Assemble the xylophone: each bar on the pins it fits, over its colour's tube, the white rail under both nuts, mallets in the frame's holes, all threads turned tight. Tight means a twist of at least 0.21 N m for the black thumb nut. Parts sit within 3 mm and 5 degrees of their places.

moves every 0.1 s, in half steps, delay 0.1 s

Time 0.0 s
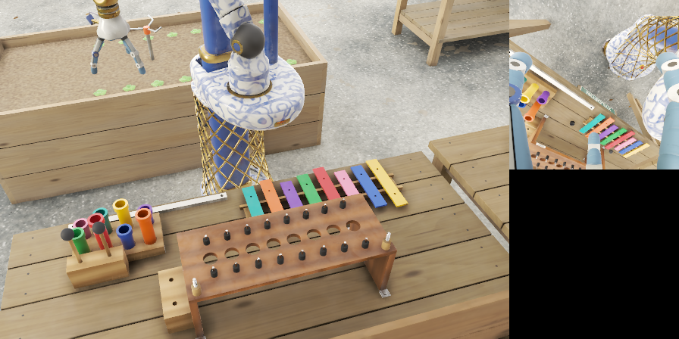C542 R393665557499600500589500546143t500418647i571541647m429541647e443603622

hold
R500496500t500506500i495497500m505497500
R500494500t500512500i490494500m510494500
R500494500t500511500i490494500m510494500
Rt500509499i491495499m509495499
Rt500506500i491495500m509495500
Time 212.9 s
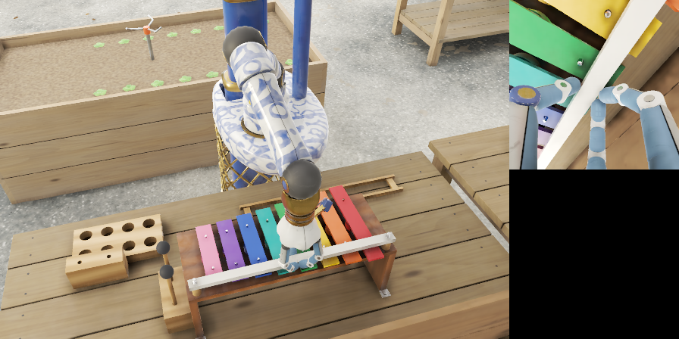C542 R516710407500600500526500403020t500473646i509511642m492511642e489616478

Rt500496501m486504504
R500496500t500499501i510502503m489503503
R500478500t500502501
R502456504t500502500i503500501
R512440517500494500500m498500501
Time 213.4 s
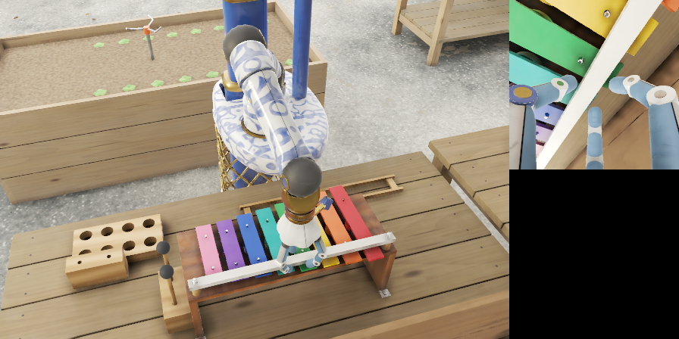C542 R516707407500600500526500403043t500469647i524515646m476515646e489616478

R528438534500488500500
R552456558500476500500e507460541
R571480580500468500500e510460542
R578496592502462499500
R580500596502462499500
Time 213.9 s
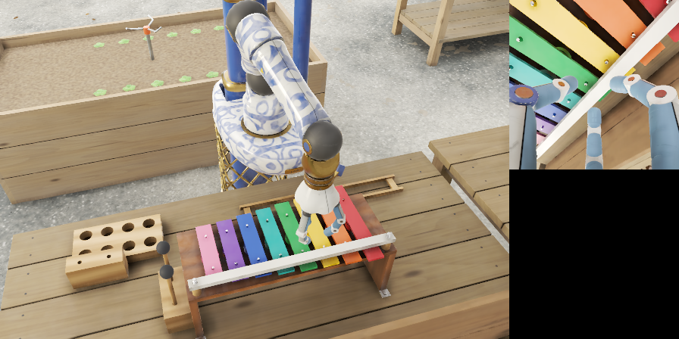C542 R528696421500600499544499410044t500470647i525515646m474515647e491606488

R581502595502462499500
R581500595502460499500
R581500593502460499500
R581500593502462499500
R583502594502462499500
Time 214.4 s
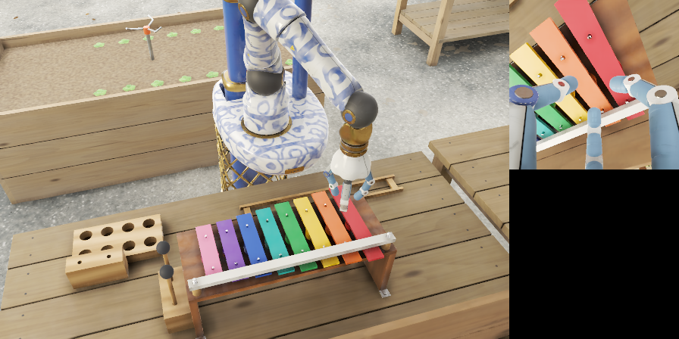C542 R549696445500600499572500431043t500470647i525515646m474515647e497598498

R581502595502462499500e526492515
R581502593500462500500e526496510
R577508591500462500500
R568530579502468499500
R554552563502474499500
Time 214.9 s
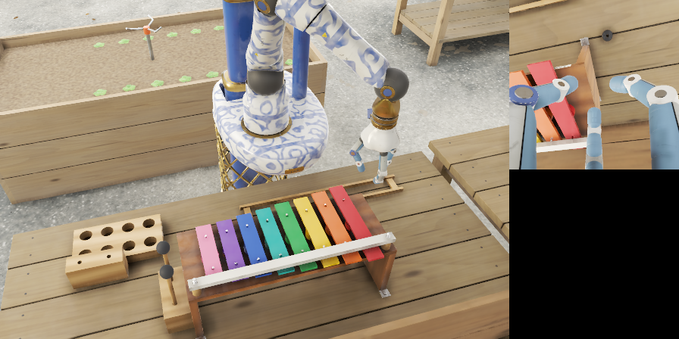C542 R570698470500600499591500460044t500470647i525515646m474515647e505596502

R534572537502484499500
R517584519502492499500
R505590507
R501590502
R500590500499500498500
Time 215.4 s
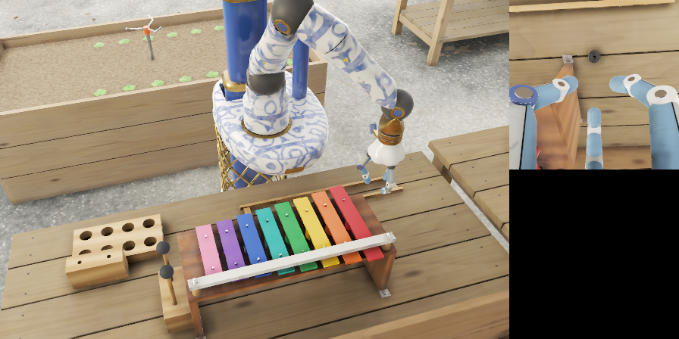C542 R577719477499600500595501469044t500470647i525515646m474515647e515603493

R500590500
R500590500e538546463
R498586501
R498572501
R500550500
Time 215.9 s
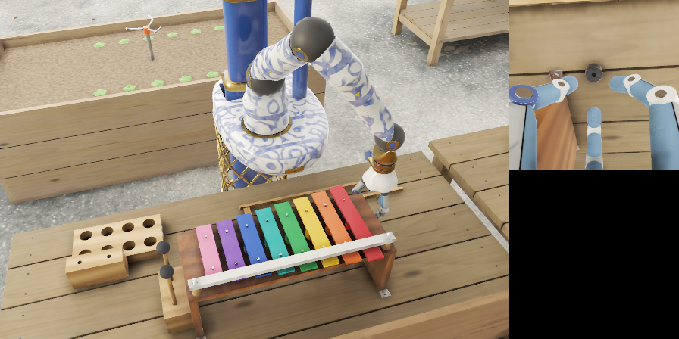C542 R577742477500600500595500469044t500470647i525515646m474515647e525614483

R500526500
hold
hold
hold
R500518496
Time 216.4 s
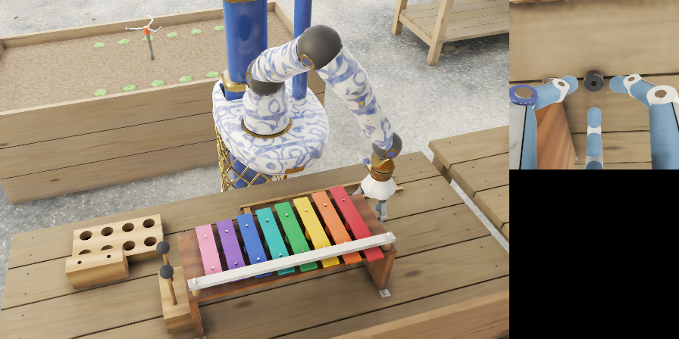C542 R577747477500600500595500469044t500470647i525515646m474515647e529618482

R500536496t500503500i498499500m503498500
R501542497t500508500i493496500m508495500
R500536500t500502500i498499500m502498499
R498522501t500506498i492495497m509495497
Rt500504500i497498500m504498500
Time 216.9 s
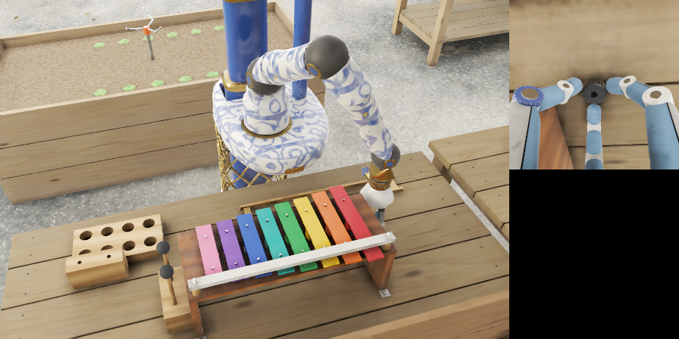C542 R577756477500600500595500469034t500475647i521512646m479512646e533623480

Ri497498501
Rt500499500i501500500m499500500
Rt500504497i493496496m507495496
Rt500510495i486492492m514491492
R500496500t500513494i483491491m517491490
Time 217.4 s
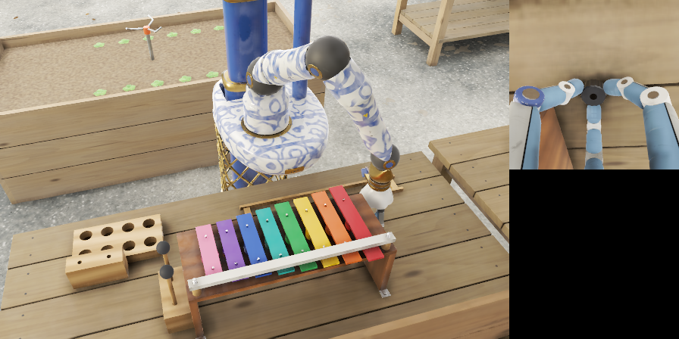C542 R577756477500600500595500469026t500478645i518510645m483510645e534624480

R500476500i485492492m516492491
R500454500
R500430500m515492492
R500414500
R500406500e447452523
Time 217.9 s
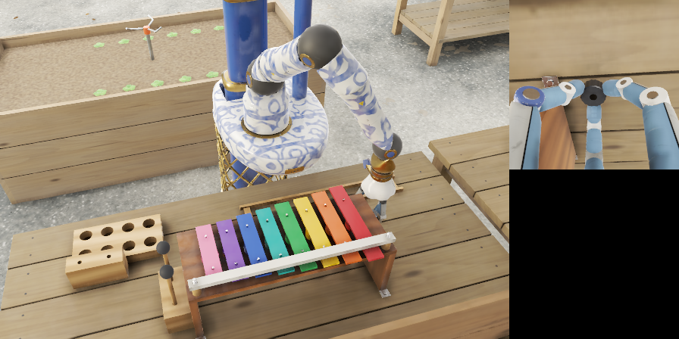C542 R577745477500600500595500469024t500479645i517510645m484509645e529618482

R500406500e448454525
R500406500
R500406500
R500406500
R499406498501498502500
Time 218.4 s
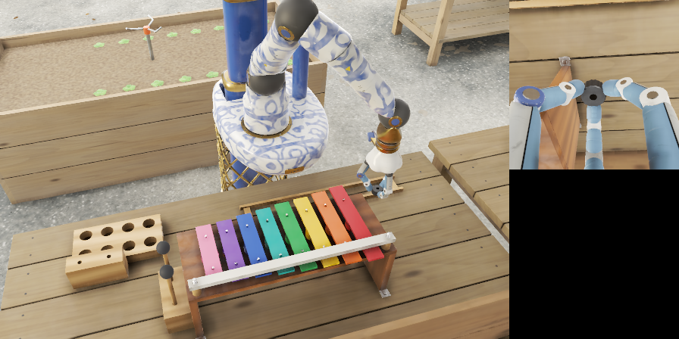C542 R577720477500600500595500469024t500479645i517510645m484509645e517605490

R500406489501490502500
R498412477500478500500
R497428453502456499500e466500493
R495446434503436501500e468518466
R492468423501426502500e474530450
